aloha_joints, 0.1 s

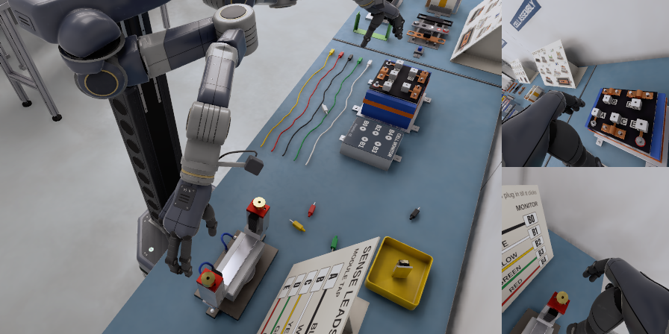R joints -50 96 87 108 -110 -49 31, 461 -357 239, 14 -8 -99, 14 -99 10, 81, tips 15 -1 124, 24 95 125, 6 95 125, -10 41 65, -22 40 58. L joints 85 69 -65 104 40 -94 55, 442 510 231, 8 1 -100, -59 -81 -6, 96, tips 15 12 123, 21 -106 124, 4 -106 125, -13 -107 122, -28 -104 102. Torso joints 638. Base. Camera 754 -587 902, -38 52 -76, 81 59 -1
[1.480, 1.212, -1.129, 1.807, 0.691, -1.636, 0.960, 1.00, 0.015, 0.012, 0.123, 0.021, -0.106, 0.124, 0.004, -0.106, 0.125, -0.013, -0.107, 0.122, -0.028, -0.104, 0.102, -0.880, 1.674, 1.519, 1.889, -1.921, -0.862, 0.545, 0.84, 0.015, -0.001, 0.124, 0.024, 0.095, 0.125, 0.006, 0.095, 0.125, -0.010, 0.041, 0.065, -0.022, 0.040, 0.058, 0.638, 0.000, 0.000, 0.000]

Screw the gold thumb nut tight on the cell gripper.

[1.485, 1.194, -1.149, 1.810, 0.672, -1.621, 0.964, 1.00, 0.015, 0.012, 0.123, 0.021, -0.106, 0.124, 0.004, -0.106, 0.125, -0.013, -0.107, 0.122, -0.028, -0.104, 0.102, -1.065, 1.676, 1.533, 2.189, -1.535, -0.641, 0.125, 0.84, 0.014, 0.000, 0.125, 0.024, 0.094, 0.126, 0.006, 0.095, 0.125, -0.010, 0.041, 0.066, -0.021, 0.040, 0.059, 0.647, 0.000, 0.000, 0.000]
